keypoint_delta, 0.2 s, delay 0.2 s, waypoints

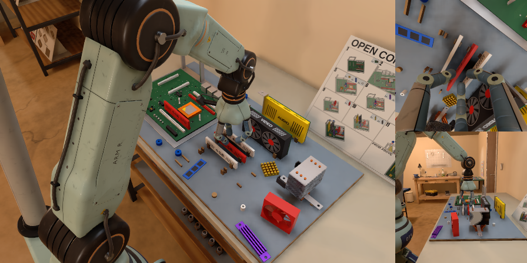R 73 657 618, 0 100 1, 78 -1 63, 24, tips 0 -20 147, 17 10 147, -17 10 147. Base. Camera 726, -3 71 70, 100 4 0

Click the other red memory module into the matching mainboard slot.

R499511502504499502497500496t500500500i500501500m501500500 B500500500
